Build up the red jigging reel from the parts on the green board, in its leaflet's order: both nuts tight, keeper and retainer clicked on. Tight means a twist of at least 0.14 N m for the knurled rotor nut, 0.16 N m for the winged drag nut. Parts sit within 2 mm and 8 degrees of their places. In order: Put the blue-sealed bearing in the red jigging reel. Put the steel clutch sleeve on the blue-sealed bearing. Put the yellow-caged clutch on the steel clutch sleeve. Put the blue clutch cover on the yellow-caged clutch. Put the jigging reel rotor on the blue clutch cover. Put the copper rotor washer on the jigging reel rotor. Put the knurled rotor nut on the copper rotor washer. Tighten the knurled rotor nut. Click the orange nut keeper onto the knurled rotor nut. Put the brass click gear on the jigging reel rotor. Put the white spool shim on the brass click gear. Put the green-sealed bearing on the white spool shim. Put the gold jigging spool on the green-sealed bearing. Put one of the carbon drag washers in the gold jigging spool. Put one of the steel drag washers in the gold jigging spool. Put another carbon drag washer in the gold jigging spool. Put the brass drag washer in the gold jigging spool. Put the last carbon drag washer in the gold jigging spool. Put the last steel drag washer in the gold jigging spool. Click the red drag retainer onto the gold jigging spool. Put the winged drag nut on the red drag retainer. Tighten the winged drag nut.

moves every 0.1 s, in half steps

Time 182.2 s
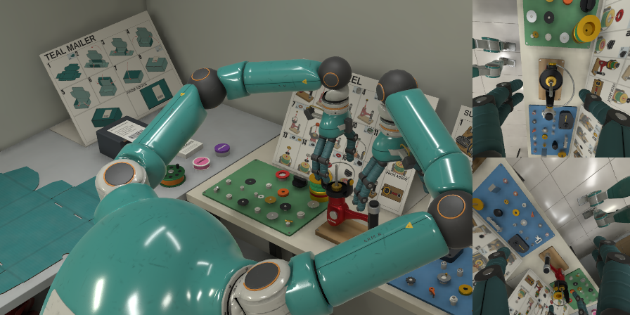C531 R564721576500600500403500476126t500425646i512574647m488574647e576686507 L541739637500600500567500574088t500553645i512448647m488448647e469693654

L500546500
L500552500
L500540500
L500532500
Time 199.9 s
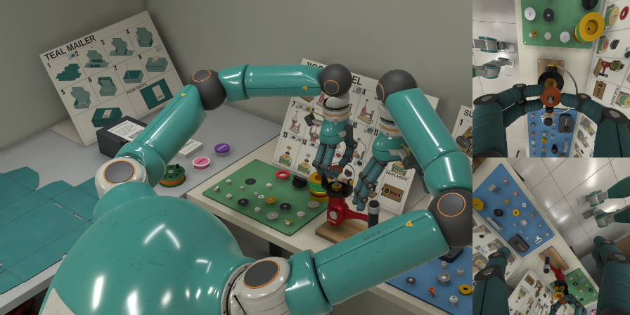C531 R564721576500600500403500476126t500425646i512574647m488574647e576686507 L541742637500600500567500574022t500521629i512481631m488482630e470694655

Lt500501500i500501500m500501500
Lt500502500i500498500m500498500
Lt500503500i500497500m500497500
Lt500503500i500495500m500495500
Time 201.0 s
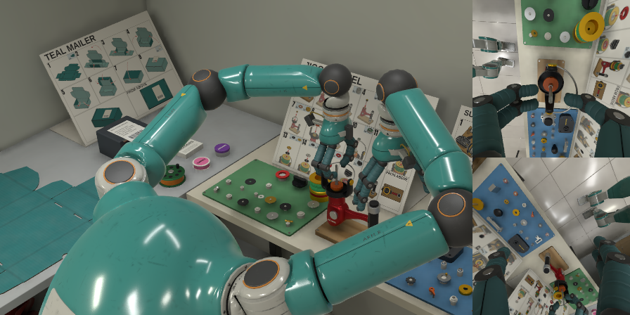C531 R564721576500600500403500476126t500425646i512574647m488574647e576686507 L541742637500600500567500574034t500526629i512475631m488475631e470694655

L500484500t500507501i500492501m500492501
L503468501t500511507i500488510m500488510
L511468513500502500500t500514512
L522480524t500509509i500494507m500494507
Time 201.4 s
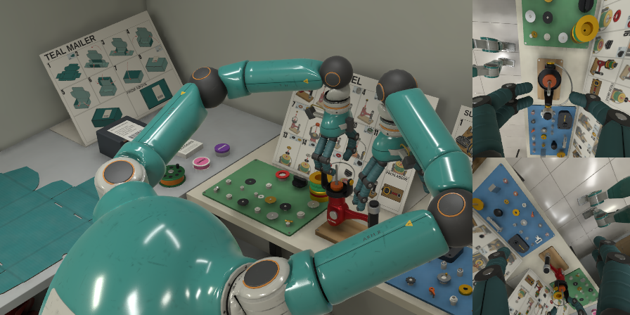C531 R564721576500600500403500476126t500425646i512574647m488574647e576686507 L542737638500600500567500574056t500537637i512464639m488464639e471692654

L529492532500504500500i500495504m500495504
L532504533t500503502
L522518524500502500500t500500501
L511532513
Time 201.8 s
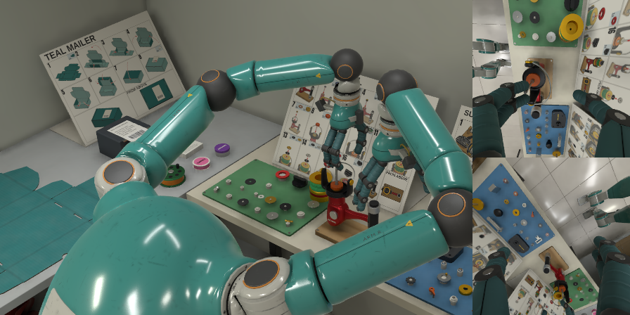C531 R564721576500600500403500476126t500425646i512574647m488574647e576686507 L548738644500600500569500572066t500542642i512459643m488459643e475694651

L504536505t500499499
L500536500t500500499
L500532500t500501500
L500528500
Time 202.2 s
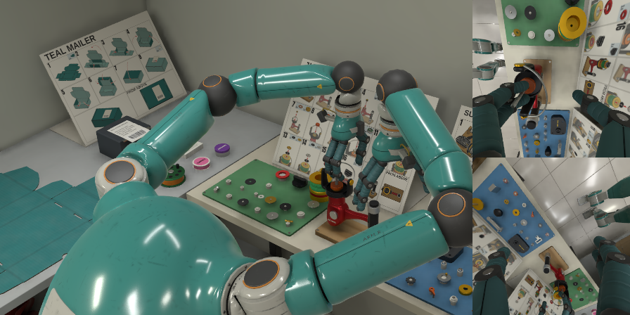C531 R564721576500600500403500476126t500425646i512574647m488574647e576686507 L548746645500600500569500572066t500542641i512459643m488459643e475697652

L500520500
L500514500
L500512500
L500518500
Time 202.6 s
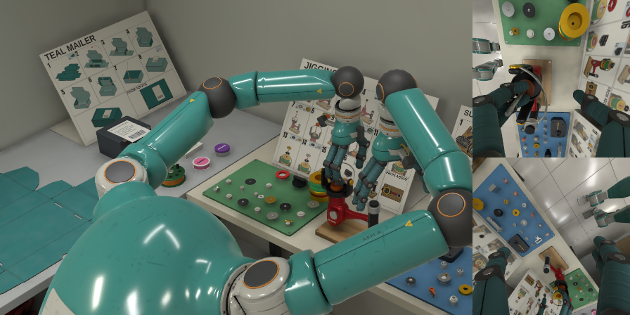C531 R564721576500600500403500476126t500425646i512574647m488574647e576686507 L548748644500600500569500572066t500542642i512459642m488459642e475699652

L500522500
L501526502i500500501
L501524502
L501524502
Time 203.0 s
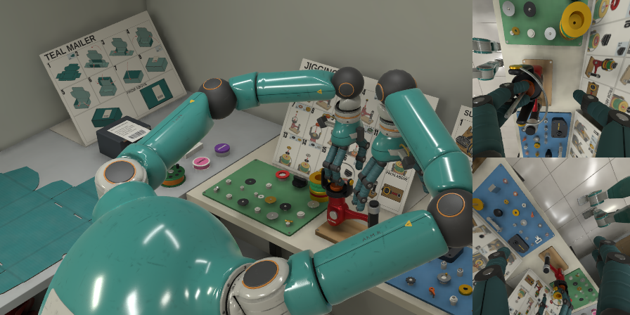C531 R564721576500600500403500476126t500425646i512574647m488574647e576686507 L548749644499600499569501572066t500542642i512459641m488460641e475699652

Lm500499502
Li500499502
hold
Li500499503m500498503
L501522502t500497497i500504496m500503496
L501512502t500491492i500512489m500511489
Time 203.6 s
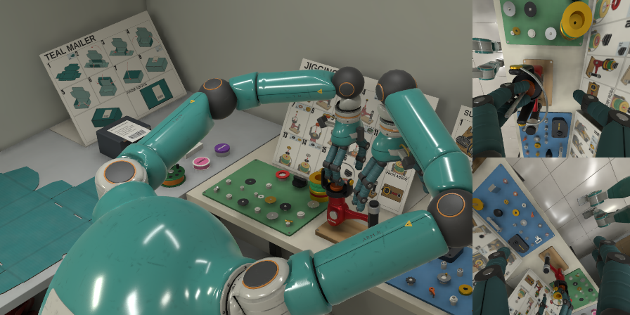C531 R564721576500600500403500476126t500425646i512574647m488574647e576686507 L548749644499600498569502572064t500542641i512460641m488461641e475699652

L501498504t500488489i500512490m500512490
L503474503t500491491i500511494m500511494
L502456499i500508498m500509498
L499442498t500498498m500506499
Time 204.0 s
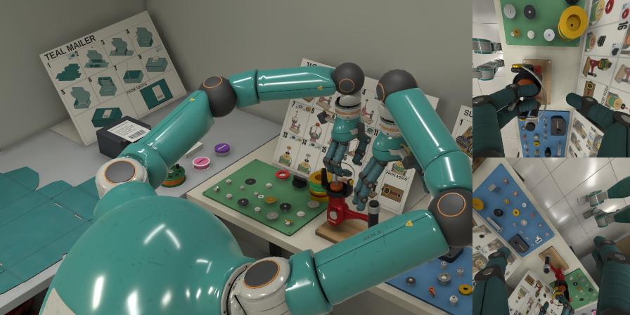C531 R564721576500600500403500476126t500425646i512574647m488574647e576686507 L548745645500600500569500572037t500529630i512474631m488474631e475697652

L494434500500502500500t500497499i500506499m500506499
L469448503500510500500t500494500
L440474506500520500500t500496500i500500499m500500499
L418502510491524504500t500496499i500501499m500501499
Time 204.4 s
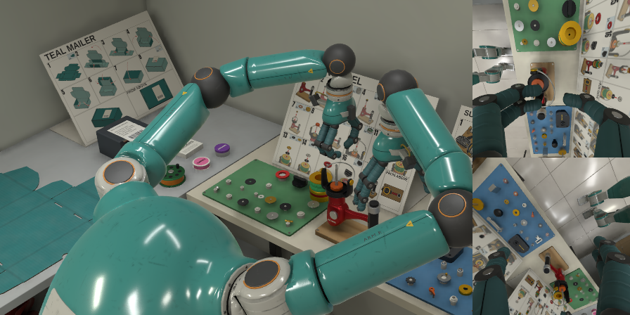C531 R564721576500600500403500476126t500425646i512574647m488574647e576686507 L544734645500600500573500568028t500525629i512480630m488480630e469692654

L413526512479524508500t500499500i500500501m500500501
L416544511475526508500i500502500m500502500e427526543
L423558511472528506500t500498501i500501501m500501501
L435570508472526506500t500498500i500501500m500501500
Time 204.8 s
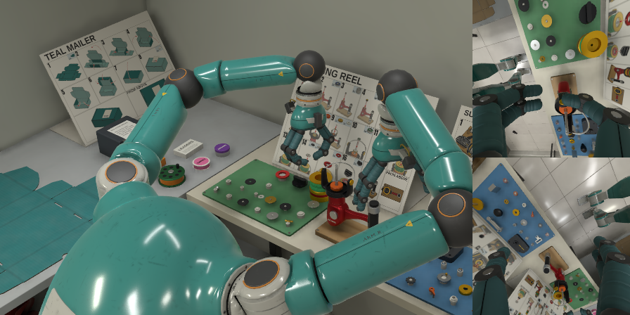C531 R564721576500600500403500476126t500425646i512574647m488574647e576686507 L523743647494599484586513550025t500523629i512480630m488480630e453698664

L449582507474526506500t500498500m500499500
L465588505474526504500
L476592505473524502500
L487588505472522500500
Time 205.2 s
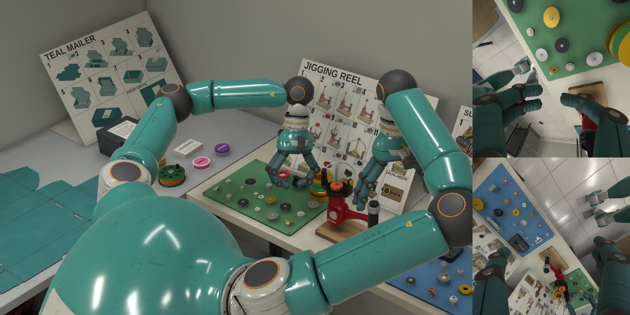C531 R564721576500600500403500476126t500425646i512574647m488574647e576686507 L514762648487593466593523528024t500521629i512480631m488480631e447710668

L494578502473524497500
L501560502475524497500
L503542501479522495500m500501500
L500522500
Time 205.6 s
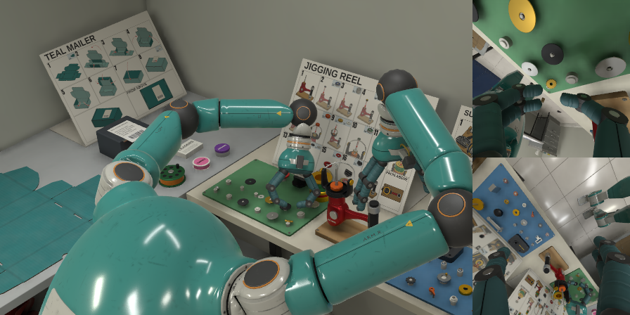C531 R564721576500600500403500476126t500425646i512574647m488574647e576686507 L514775648482586452597524507024t500521629i512480631m488480631e451720667

L500506500497504499500
hold
hold
hold
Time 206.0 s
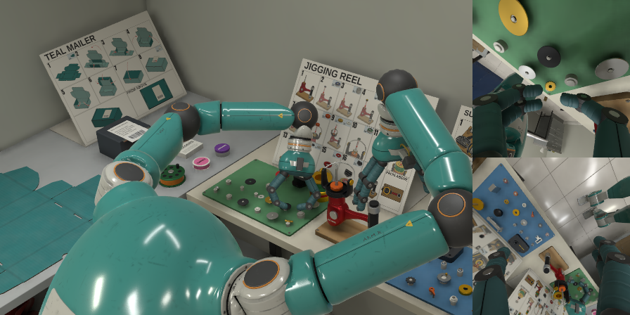C531 R564721576500600500403500476126t500425646i512574647m488574647e576686507 L514776648481585451597524505023t500521629i512480631m488480630e451721667

hold
hold
L496514491
L493526481
L490528480
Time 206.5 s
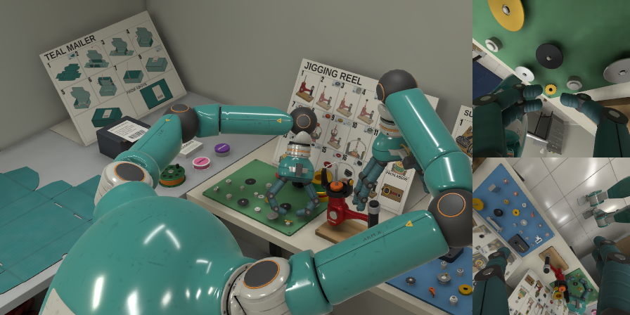C531 R564721576500600500403500476126t500425646i512574647m488574647e576686507 L513779645481585451597524505023t500521629i512480631m488480630e450722667

L494522485
L497512493
hold
L500500500
hold
Lt500496500i500504500m500504500
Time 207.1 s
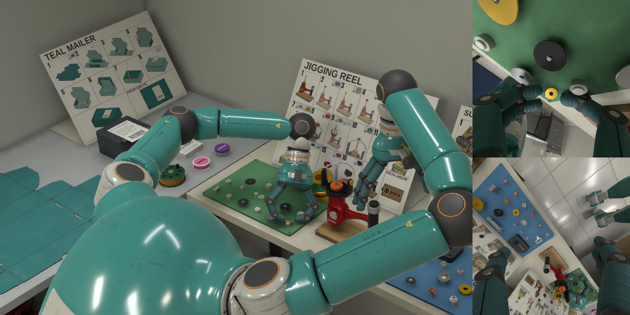C531 R564721576500600500403500476126t500425646i512574647m488574647e576686507 L512782644481585451597524505023t500521629i512481631m488480630e449723667

Lt500495500i500505500m500505500
Li500505500m500505500
Lt500497500i500505500m500505500
Lt500497500i500505500m500505500
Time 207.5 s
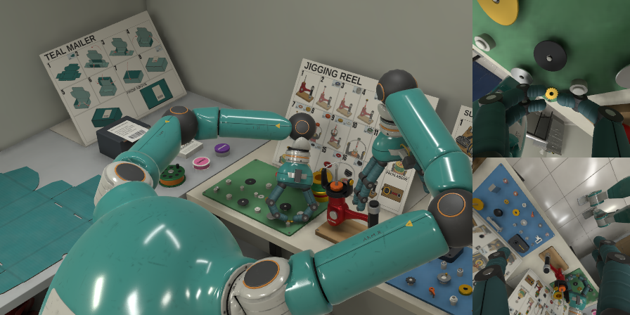C531 R564721576500600500403500476126t500425646i512574647m488574647e576686507 L512782644481585451597524505013t500516630i512486631m488487631e449723667

Lt500502500i500501500m500505500
Li500500499m500505500
Lm500505500
Lm500505500
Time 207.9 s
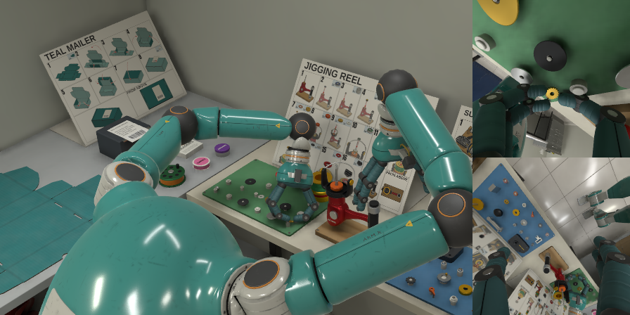C531 R564721576500600500403500476126t500425646i512574647m488574647e576686507 L512782644481585451597524505012t500518630i512486631m488492631e449723667

Lt500498500i500501500m500500499
Lt500495499i500503499m500501499
Lt500493500i500505500m500502500
Lt500498500i500501500m500500501
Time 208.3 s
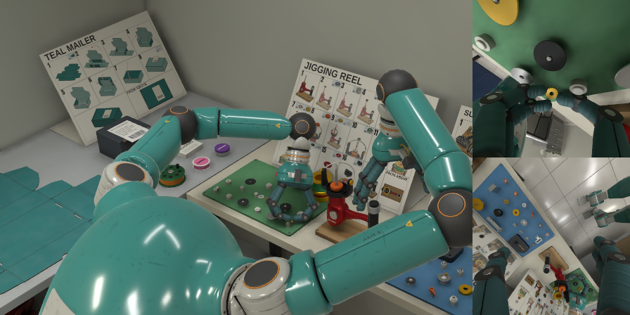C531 R564721576500600500403500476126t500425646i512574647m488574647e576686507 L512782644482585451597524505008t500516631i512486632m488494630e449723667

Lt500497498i500503498m500501499
Lt500496497i500505497m500501499
hold
Li500506497m500502499
Lt500495498
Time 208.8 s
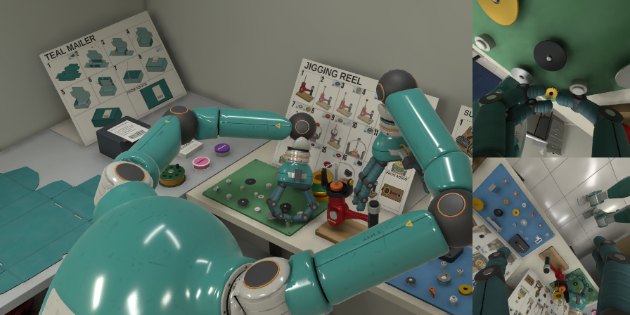C531 R564721576500600500403500476126t500425646i512574647m488574647e576686507 L512782644481585451597524505008t500515630i512485631m488495629e449723667

hold
hold
L500492500501494504500
L499482498504492505500
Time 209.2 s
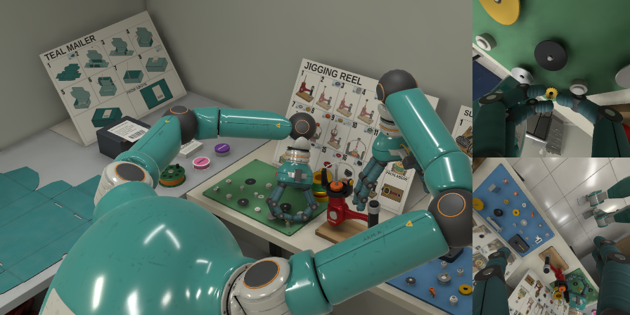C531 R564721576500600500403500476126t500425646i512574647m488574647e576686507 L512781644481585451597525507007t500515630i512485631m488496629e449723667

L499470498509502495500
L499458498513516484500
L499442498518522480500e482454505
L499428498521524481500
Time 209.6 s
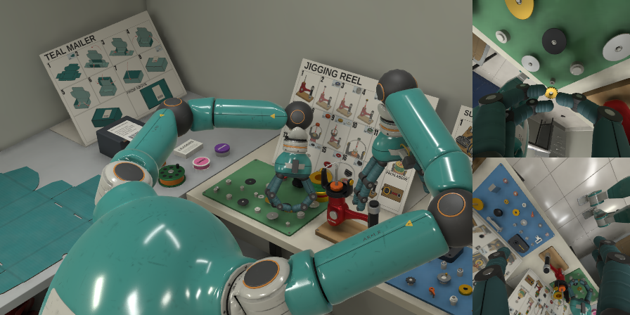C531 R564721577500600500403500476126t500425646i512574647m488574647e576686507 L512772644485591461599516501007t500515630i512485631m488496629e446716668

L499418498519524484500
L499416498519524484500
L503412497521524483500
L507410495522524485500
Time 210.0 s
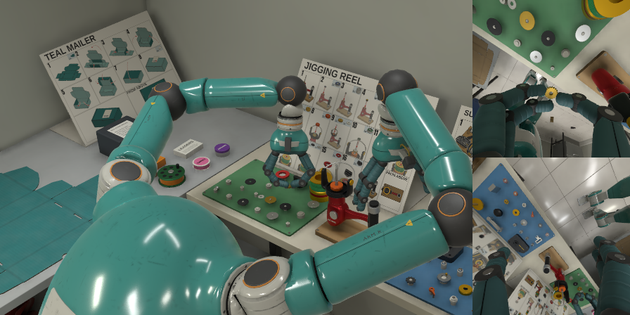C531 R564721577500600500403500476126t500425646i512574647m488574647e576686507 L512756644491597476599506486007t500515630i512485631m488496629e444706668

L514412492521526488500
L525416488522526489500
L543422483520526490500e548452475
L559430480517528494500e555442466
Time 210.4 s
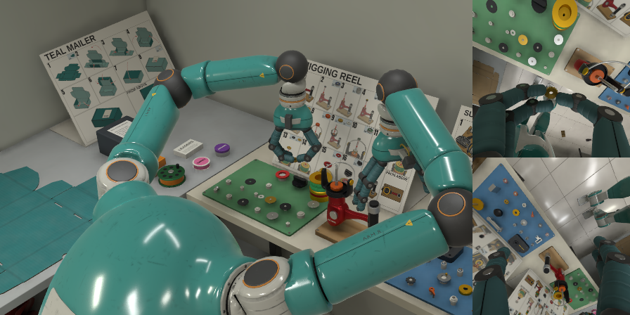C531 R564721576500600500403500476126t500425646i512574647m488574647e576686507 L517737642498600493595500468007t500515630i512485631m488496629e450696664

L572446476511528496500e568452459
L578466474504528499500e571466455
L569500478500530500500e560480462
L551524482499530498500
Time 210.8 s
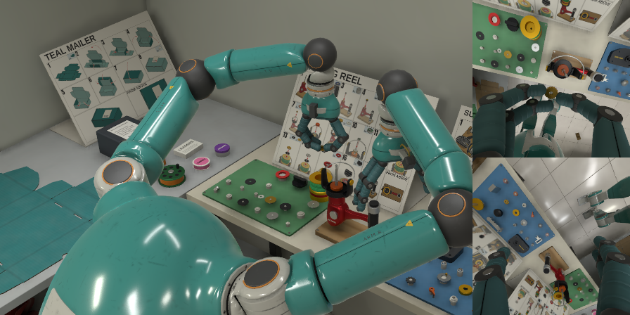C531 R564721576500600500403500476126t500425646i512574647m488574647e576686507 L534728637499600500584501445007t500515630i512485631m488496629e465688655

L527536492499528498500
L508536499501526497500
L500524500502516499500
hold
